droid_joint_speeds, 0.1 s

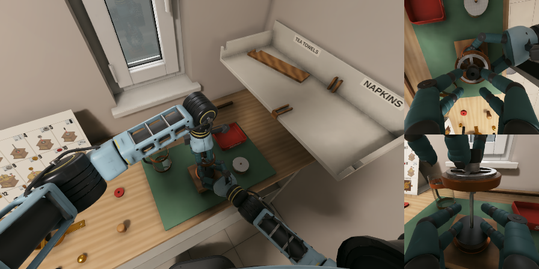R joints -16 17 -25 90 -15 11 111, 451 -82 103, 84 49 -22, 51 -86 0, 31, tips 19 -24 131, 19 23 131, -19 23 131, -19 -23 131. L joints 57 0 -72 72 -128 94 -106, 456 -60 197, 1 0 -100, -99 -16 -1, 27, tips 19 22 131, 19 -22 131, -19 -22 131, -19 22 131. Torso joints 888. Base. Camera 126 -13 760, 59 -10 -80, -16 -99 0

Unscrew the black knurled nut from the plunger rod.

[0.05, -0.07, 0.01, -0.17, 0.00, 0.10, -0.04, 0.72, 0.000, 0.000, 0.000, 0.000, 0.000, 0.000, 0.000, 0.000, 0.000, 0.000, 0.000, 0.000, 0.00, 0.00, 0.00, 0.00, 0.00, 0.00, 0.00, 0.76, 0.000, 0.000, 0.000, 0.000, 0.000, 0.000, 0.000, 0.000, 0.000, 0.000, 0.000, 0.000, 0.000, 0.000, 0.000, 0.00]
